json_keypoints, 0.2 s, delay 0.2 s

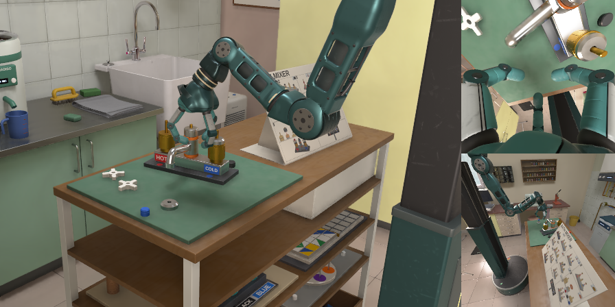R 478 83 135, 0 -1 -100, -69 -72 1, 48, tips 0 -33 137, 28 16 137, -28 16 137. Base. Camera -417 900 568, 65 -68 -35, -71 -70 4
{"arm": {"points": [478.5, 83.7, 254.7, 501.7, 107.5, 134.4, 454.4, 58.4, 134.9], "thumb": [0.0, -32.7, 137.3], "index": [27.9, 16.1, 136.7], "middle": [-28.0, 16.1, 137.1]}, "base": [0.0, 0.0, 0.000]}

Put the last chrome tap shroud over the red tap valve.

{"arm": {"points": [457.1, 157.9, 201.4, 480.5, 182.3, 81.3, 433.3, 133.2, 81.5], "thumb": [0.0, -32.4, 137.3], "index": [27.9, 16.4, 136.4], "middle": [-28.1, 16.7, 137.3]}}
